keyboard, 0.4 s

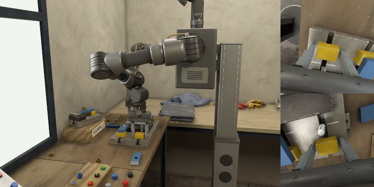R -37 484 1565, 0 100 0, -97 0 24, 59. L -8 484 1276, -1 100 0, -97 -1 25, 59. Base. Camera 542, 0 21 98, 100 1 0

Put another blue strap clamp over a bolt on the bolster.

R> a4 r26 e2 L> r24 s3
